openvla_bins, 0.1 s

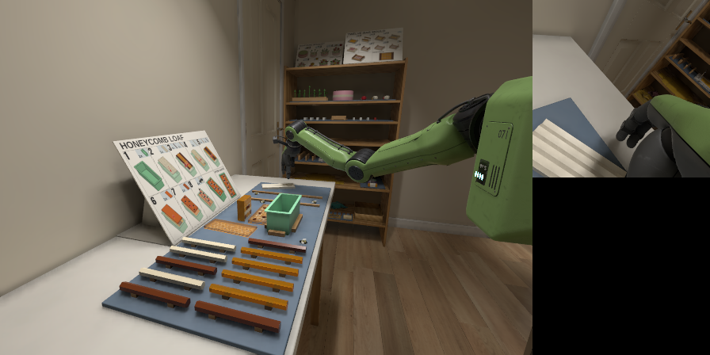R 91 -17 1112, -1 97 25, -8 -25 97, 66, tips 15 6 124, 24 87 125, 6 88 125, -10 40 66. Base. Camera 330, -1 -97 -25

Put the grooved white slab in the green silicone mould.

130 127 127 128 128 129 177 128 128 128 128 128 128 128 128 128 128 128 128 127 128 128
